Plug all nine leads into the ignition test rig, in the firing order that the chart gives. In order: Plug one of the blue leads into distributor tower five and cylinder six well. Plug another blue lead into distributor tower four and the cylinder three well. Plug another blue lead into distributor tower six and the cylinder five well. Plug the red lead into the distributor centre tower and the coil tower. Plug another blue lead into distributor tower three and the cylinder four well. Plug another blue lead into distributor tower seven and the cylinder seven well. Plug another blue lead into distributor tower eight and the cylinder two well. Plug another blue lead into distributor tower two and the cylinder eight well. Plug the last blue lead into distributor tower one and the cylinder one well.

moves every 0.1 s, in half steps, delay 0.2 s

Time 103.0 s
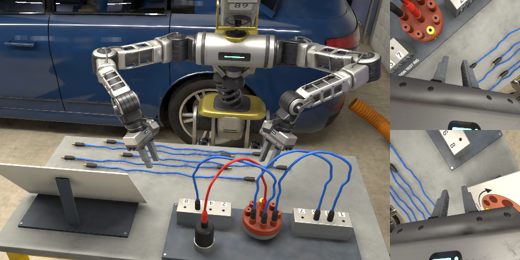C535 R463701494526596488456500410028e419646567 L556704495474596486452500588028e633637532

R435516562511486526500 L496514532510526474500e456482480
R434516559511488526500 L494514532508524473500
R435518555511488526500 L493514529506524475500
R435518553509486526500 L493516529506524475500
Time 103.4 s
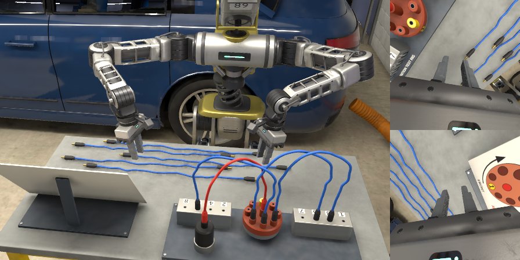C535 R449704507508600498466500406028e415646575 L555706502492600497470500595028e624634528

R434520551509486526500 L494518527506524473500
R435520547509488526500 L494518525504524472500
R436522543506488527500 L493520521502524473500
R439524542506488527500 L494520519500526473500
